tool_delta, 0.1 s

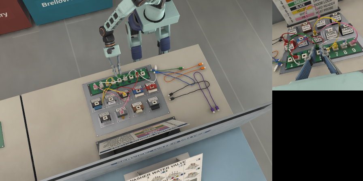R -71 1445 693, 24 66 -71, -95 1 -31, 15. Base. Camera 1550, 3 93 37, 100 -3 0

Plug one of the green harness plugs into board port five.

R491501509500500500486 B500500500
